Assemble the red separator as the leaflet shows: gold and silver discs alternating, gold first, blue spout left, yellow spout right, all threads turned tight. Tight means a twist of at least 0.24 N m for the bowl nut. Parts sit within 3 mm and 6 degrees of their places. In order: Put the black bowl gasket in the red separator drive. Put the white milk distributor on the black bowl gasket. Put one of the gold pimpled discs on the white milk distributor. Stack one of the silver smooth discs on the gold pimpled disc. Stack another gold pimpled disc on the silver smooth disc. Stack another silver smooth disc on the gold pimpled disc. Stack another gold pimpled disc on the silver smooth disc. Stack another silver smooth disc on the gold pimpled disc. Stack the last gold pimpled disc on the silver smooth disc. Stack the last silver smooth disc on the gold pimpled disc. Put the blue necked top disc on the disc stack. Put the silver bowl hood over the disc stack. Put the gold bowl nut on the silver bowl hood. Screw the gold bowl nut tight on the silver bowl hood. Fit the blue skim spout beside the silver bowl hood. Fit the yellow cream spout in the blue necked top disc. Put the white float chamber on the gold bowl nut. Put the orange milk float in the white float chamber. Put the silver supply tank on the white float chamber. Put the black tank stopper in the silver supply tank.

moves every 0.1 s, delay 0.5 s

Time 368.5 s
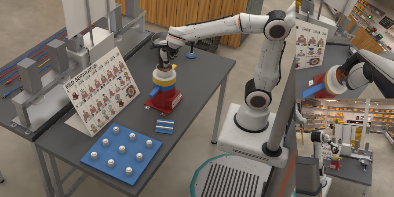C541 R523774627500600500482500598013t521549677i533583678m509584679r486557594l469555584e631684573

Rt500506499i500494499m500498499
Rt500503499i500498500m500497499
Rt500503499r500501497l501501498
Rt500503499i499500500m500496499r500500496l501501497
Rl501501496
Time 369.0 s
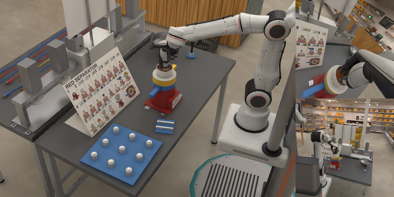C541 R523774627500600500482500598004t521554677i534578678m509580679r486557594l469555584e631684573

Rr499501497
Rr499501497l500500498
R500501501
R500501502
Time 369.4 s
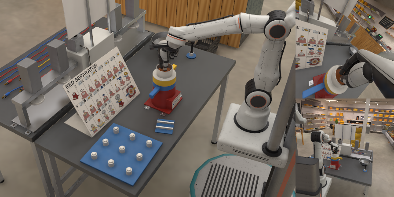C541 R523774627500600501482499598000t522556676i534575678m509578678r486557592l470556583e631684573

R501501502
R501501502
hold
hold
hold
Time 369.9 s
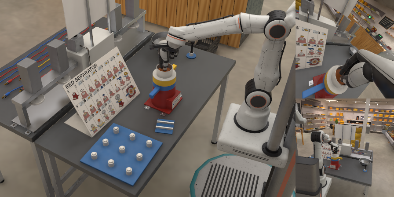C541 R523774627500600501482499598000t522556676i533575678m509578678r486558588l470557579e631684573

R501500501t500501500m500499500
R501499501t500501500m500499500
Rt500499500i500501500m500501500
R500498500t500498500i500502500m500502500
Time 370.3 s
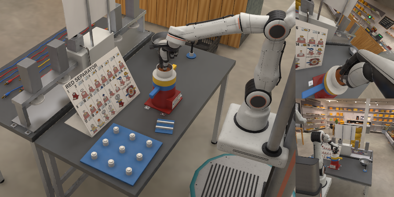C541 R523774627500600500482500598000t522556676i533575678m509577678r486558588l470556579e631684573

R500495500t500497500i500503500m500503500
R501492500t500496500i500504500m500504500
R501490500t500495500i500507500m500505500r500500503l500500502
R501488500i501506500
R500487500t500498500r500500503l500500502
R500487501m500501499r500500503l500500502
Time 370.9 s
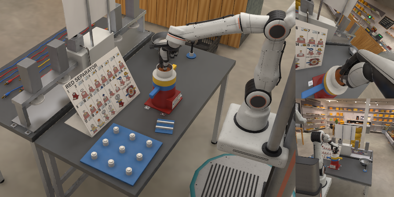C541 R523773627500600500482500598000t522555677i533576678m509578678r486558588l470556579e631684572

R500489501r500500503l501500502
R501492500l501500502
R501495500
Rr500500501l501499501
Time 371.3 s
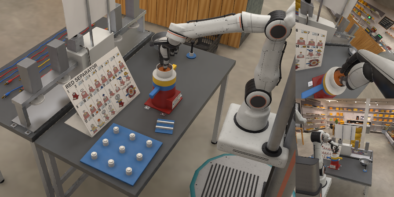C541 R523769627500600501482499598011t521550677i533582678m509583679r486557590l469556581e632684572

hold
hold
hold
hold
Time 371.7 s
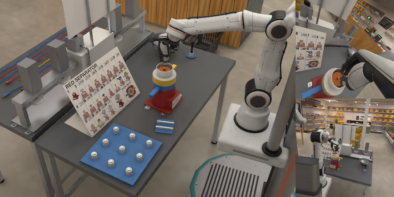C541 R523765627500600500482500598013t522549677i534584678m509584678r486557593l469556583e633684572

hold
R500508499
R499517498
R499521499
R500519500
R501514500
R501510500
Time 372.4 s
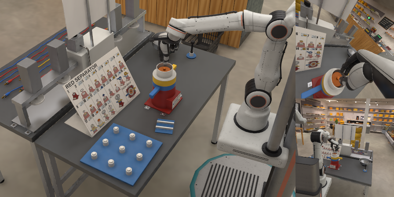C541 R523764628500600501481499598013t522549677i534584678m509584678r486557594l470555584e633684572

hold
hold
hold
hold
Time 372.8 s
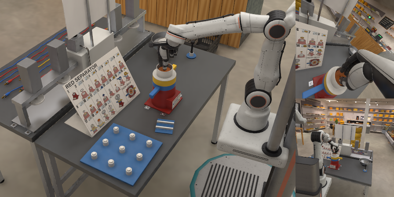C541 R522772627500600500482500598013t522549677i534584678m509584678r486557594l470555584e630684573

Rt500505500i500496500m500496500
hold
Rt500505500i500495500m500495500
Rt499500500i500495500m499500500
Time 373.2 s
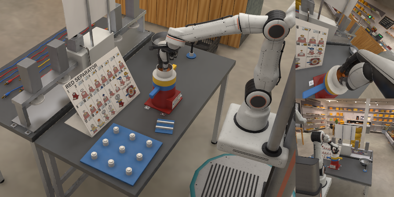C541 R522775627500600500482500598013t522549677i534584678m509584678r486557594l470555584e630684573

Ri500495500
Ri500495500
Rt500505498i499500499m500497499r500500499l500500499
Rr500500496l500501497
Rt501505499
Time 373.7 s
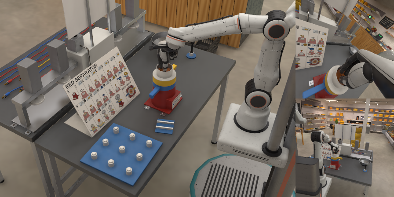C541 R522775627500600500482500598006t522553677i534579678m510581678r486557594l470555584e630684573

Rr500500496l500501497
Ri500499500r500501497
Rt499503499l501500498
hold
